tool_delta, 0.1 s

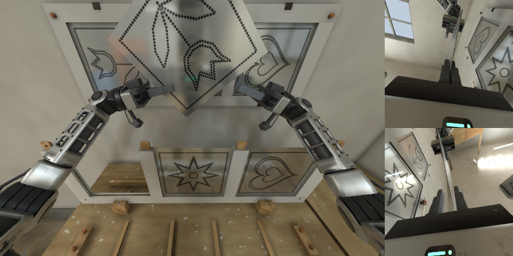R 142 96 383, -94 -34 -1, 1 0 -100, 26. L -65 97 381, 98 -21 1, -1 0 100, 2. Base. Head 0 32. Camera 1380, 0 52 85, 100 0 0

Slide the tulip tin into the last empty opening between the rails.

R506511491501505499500 L494508494499505500498 B500500500
